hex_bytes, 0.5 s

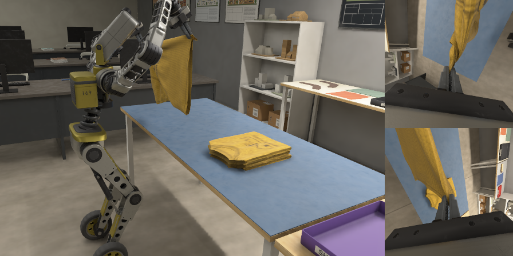R -12 75 1584, 51 81 28, 72 -58 38, 5. L -322 159 2166, 45 86 24, -76 51 -40, 3. Base. Camera 646, 1 32 95, 100 -3 0

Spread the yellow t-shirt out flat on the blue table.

8126176AA6B1807802FFF803A156EA9BB7FC802FBC800800800
